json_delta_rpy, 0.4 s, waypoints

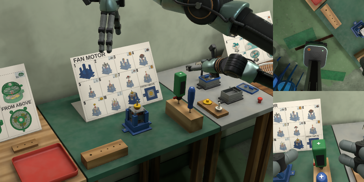R 395 -408 303, 65 -66 -38, -72 -69 -3, 60, tips 0 -39 138, 12 38 139, -12 38 138. L 623 -9 548, -2 0 -100, 5 -100 -1, 126, tips 0 75 145, 12 -74 147, -12 -74 147. Base. Camera 287 998 964, 22 -84 -49, -97 -25 1

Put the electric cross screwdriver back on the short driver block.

{"done": true}
